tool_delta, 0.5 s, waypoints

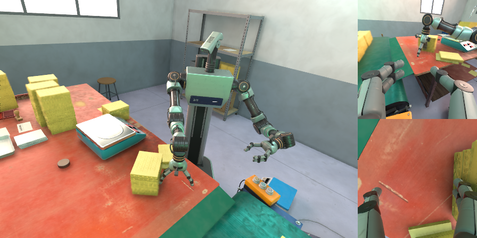R 53 778 694, 0 100 -10, -100 0 7, 126, tips 0 -82 141, 12 80 143, -12 81 143. L 440 634 788, -92 23 -33, -34 0 94, 54, tips 0 36 146, 12 -35 146, -12 -35 147. Camera 1591, 4 50 87, 100 -9 0

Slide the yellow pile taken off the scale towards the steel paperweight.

R509539501499501508500t500499499i500504498m500501499 L500500500500500500499t500500500i500500500m500500500
